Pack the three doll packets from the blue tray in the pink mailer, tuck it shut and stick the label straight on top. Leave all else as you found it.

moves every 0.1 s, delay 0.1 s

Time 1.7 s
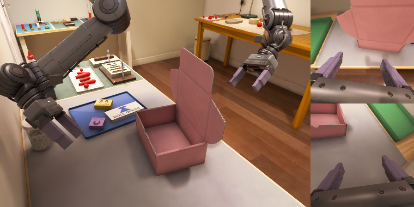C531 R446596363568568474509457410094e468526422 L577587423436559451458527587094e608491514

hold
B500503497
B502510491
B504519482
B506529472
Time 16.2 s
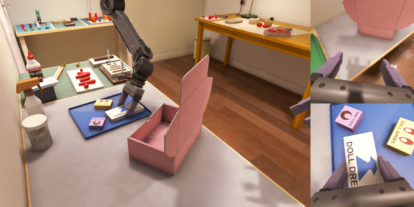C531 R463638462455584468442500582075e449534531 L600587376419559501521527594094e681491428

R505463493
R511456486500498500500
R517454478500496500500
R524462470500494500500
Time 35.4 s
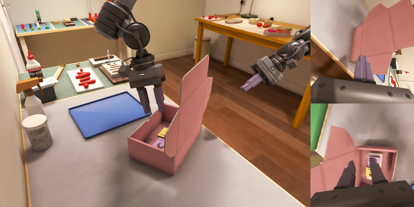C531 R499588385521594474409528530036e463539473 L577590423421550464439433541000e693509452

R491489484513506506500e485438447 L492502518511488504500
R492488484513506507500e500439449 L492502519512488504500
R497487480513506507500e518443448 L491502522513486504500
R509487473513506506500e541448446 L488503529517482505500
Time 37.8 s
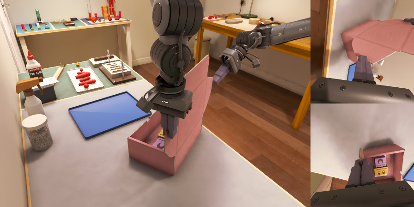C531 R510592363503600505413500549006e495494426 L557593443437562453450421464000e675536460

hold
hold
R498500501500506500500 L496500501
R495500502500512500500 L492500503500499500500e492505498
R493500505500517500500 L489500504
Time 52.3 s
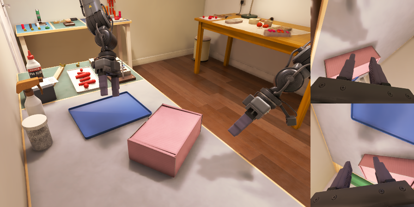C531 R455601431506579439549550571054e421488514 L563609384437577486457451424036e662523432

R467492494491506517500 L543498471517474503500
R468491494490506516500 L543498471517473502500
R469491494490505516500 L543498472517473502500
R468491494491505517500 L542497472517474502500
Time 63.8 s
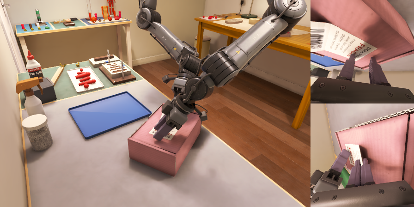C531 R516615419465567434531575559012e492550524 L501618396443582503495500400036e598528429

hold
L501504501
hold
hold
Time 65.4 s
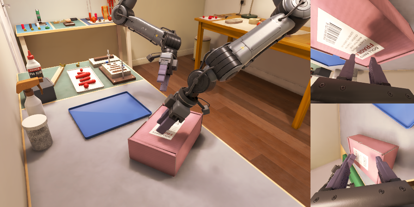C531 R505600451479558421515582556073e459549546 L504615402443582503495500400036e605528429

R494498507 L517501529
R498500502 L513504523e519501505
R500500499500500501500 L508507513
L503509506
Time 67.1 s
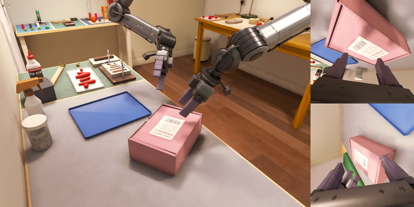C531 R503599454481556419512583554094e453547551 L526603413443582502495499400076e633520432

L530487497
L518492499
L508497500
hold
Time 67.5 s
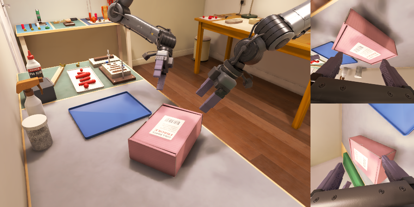C531 R503599454481556419512583554094e453547551 L539597412443582503495500400094e645512434

hold
hold
hold
hold
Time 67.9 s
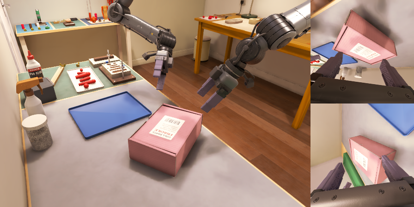C531 R503599454481556419512583554094e453547551 L540596412443582503495500400094e645511434

hold
hold
hold
hold
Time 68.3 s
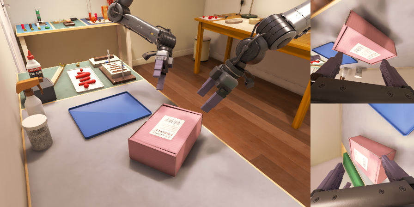C531 R503599454481556419512583554094e453547551 L540596412443582503495500400094e645511434

done
